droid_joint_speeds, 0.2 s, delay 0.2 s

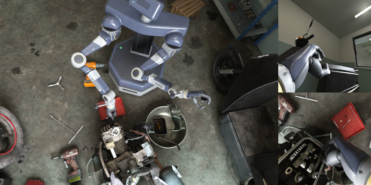R joints 24 82 -115 78 -112 40 25, 605 -47 287, 70 57 -43, -25 -37 -89, 15, tips 15 32 124, 24 62 125, 6 62 125, -10 40 60, -22 39 54. L joints -40 52 83 113 -35 15 14, 453 484 677, 66 75 4, 41 -31 -86, 12, tips 18 -28 106, 17 -66 108, 6 -43 74, -10 -40 66, -22 -39 60. Torso joints 23. Base. Camera 881 62 1641, -38 1 -92, -24 97 11

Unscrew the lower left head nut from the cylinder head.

[0.38, -0.61, 0.84, -0.53, 1.59, 0.39, -0.80, 0.84, 0.000, 0.000, 0.000, 0.000, 0.000, 0.000, 0.000, 0.000, 0.000, 0.000, -0.001, 0.005, -0.001, -0.004, 0.005, 0.01, 0.00, -0.01, 0.00, 0.00, -0.01, 0.00, 0.87, 0.000, 0.000, 0.000, 0.000, 0.000, 0.000, 0.000, 0.000, 0.000, 0.000, 0.000, 0.000, 0.000, 0.000, 0.000, -0.003, 0.000, 0.000, 0.00]
